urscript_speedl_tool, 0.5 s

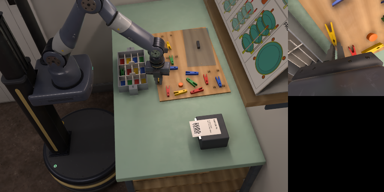R -13 1057 947, 1 100 1, 99 -1 -17, 10. Base. Camera 1922, -6 77 63, 100 8 0

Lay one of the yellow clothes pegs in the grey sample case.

speedl(in_tool([-0.010, -0.031, -0.102, -0.01, -0.19, -0.10]), a=5)
rq_move(235)
set_base([0.000, 0.000, 0.000])
